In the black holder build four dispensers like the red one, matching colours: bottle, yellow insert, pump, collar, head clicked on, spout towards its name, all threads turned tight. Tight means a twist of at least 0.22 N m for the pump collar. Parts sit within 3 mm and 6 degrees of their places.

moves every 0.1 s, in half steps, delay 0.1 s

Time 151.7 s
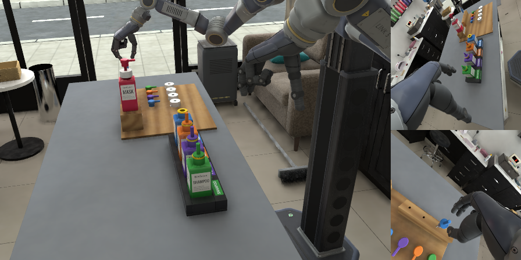C528 R423607622500600500404500473032t515523624i524570625m506570625r490540566l478539559e518587634 L533567413500600500570500429096t515512623i523394624m506394625r490460566l479461560e607556418

hold
hold
R502512500t500504500i500496500m500495500
R504526500
R504536500t500504500i500496500m500495500
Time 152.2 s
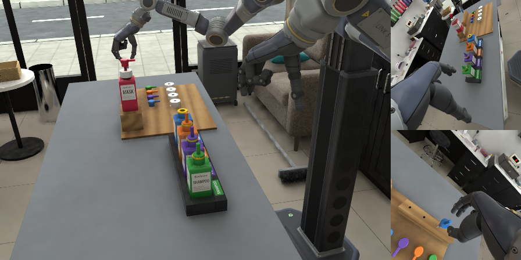C528 R423609622500600500404500473027t515525624i524568625m506568625r490540566l478539559e518588634 L532567413500600500570500429096t515512623i523394624m506394625r490460566l479461560e607556418

R502540502t500504500i500496500m500495500
R502532502i500496500m500495500
R502522500t500503500i500496500m500495500
R502510500t500503500i500496500m500495500
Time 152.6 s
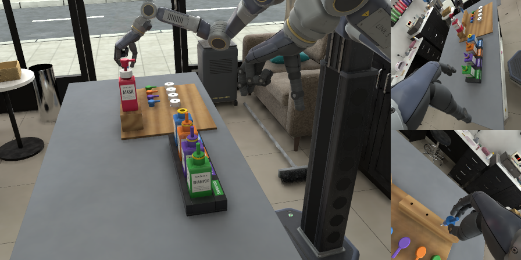C528 R423616622500600500404500473017t515529624i524563625m506561625r490540566l478539559e520591632 L532567413500600500570500429096t515512623i523394624m506394625r490460566l479461560e607556418

Rt500504500i500496500m500495500
Rt500504500i500496500m501495500
R502502502t500504500i500495500m501495500
Rt500504500i500495500m500495500
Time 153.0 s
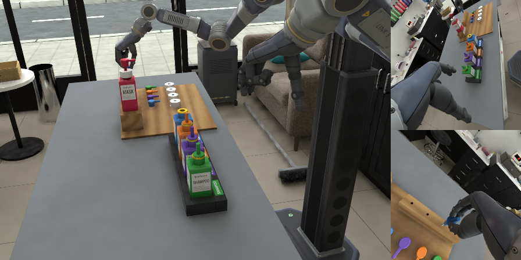C528 R423617622500600500404500473007t515534624i524558625m506554625r490540566l478539559e520592632 L533567413500600500570500429096t515512623i523394624m506394625r490460566l479461560e607556418

Rt500501500i500499500m499500500
Rt500505498i499499499m500499499
Rt501510497i499497498m500497498r500500497l501501498
Rt501511496i499495497m500495497
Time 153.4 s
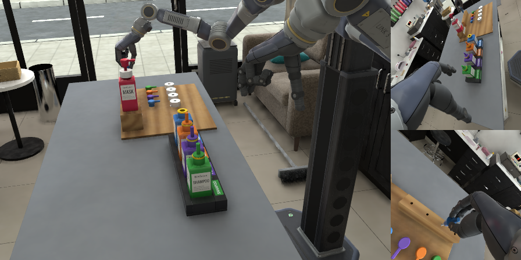C528 R423617622499600500404499473005t515535624i524557625m506553625r490540566l478539559e520592632 L533567412500600500570500429096t515512623i523394624m506394625r490460566l479461560e607556418

Rt501510497i499494498r500500497l501501497
Ri499493498m499495498r500500497
Rt499507498i500498500l500500498
R502498500t499508497i499497499m500494497r500500497l500500498
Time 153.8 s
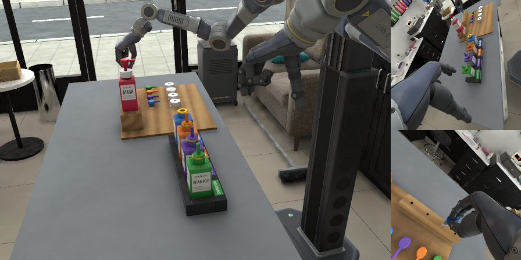C528 R423617622500600500404500473001t516537623i523554624m506552625r490540562l479540556e520592632 L533567413500600500570500429096t515512623i523394624m506394625r490460566l479461560e606556418

R502488500l500500498
R500472502m500495498r500501497l500501498
R500452502l500501498
R502434500t498505499i500499500m499497499r500501498l500501498e483468515
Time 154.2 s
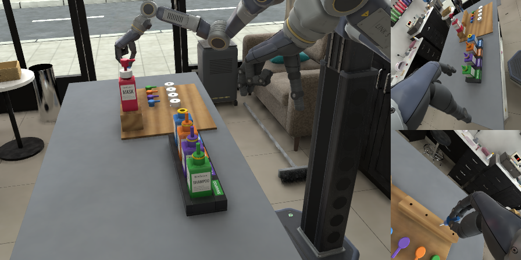C528 R423613622500600500404500473001t516537623i523554624m506552625r490541558l478541553e520591632 L532567413500600500570500429096t515512623i523394624m506394625r490460566l479461560e606556418

R504416500r500501498e479458521
R506404496
R517416473t499506498i500498499r499502499
R531436447500496500500
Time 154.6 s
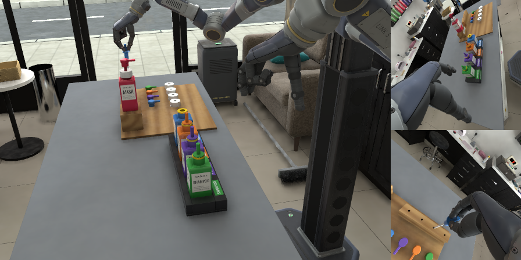C528 R424595621499600500404499473001t516537624i523554625m506552625r490542556l478541552e516583636 L533567413500600500570500429096t515512623i523394624m506394625r490460566l479461560e607556418

R543462428500492498500
R550480416500488498500t499508498i499497499m500495498
R552492410500484500500t499509498i499496499
R552492410500480500500t499509497m500494497e501514486
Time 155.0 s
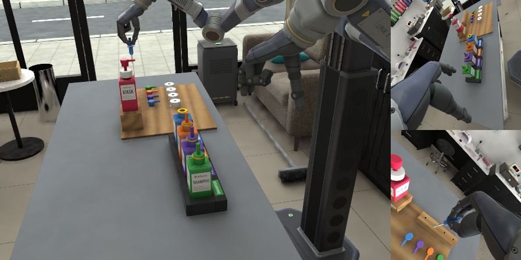C528 R433588604500600500406500466001t516537624i524554624m506552625r490543556l478541551e515583634 L533567413500600500570500429096t515512623i523394624m506394625r490460566l479461560e607556418

R552492410498474500500e497508488
R552490410498472498500t499510497i499495499l500500499
R552490412500470498500
R552490412500468500500
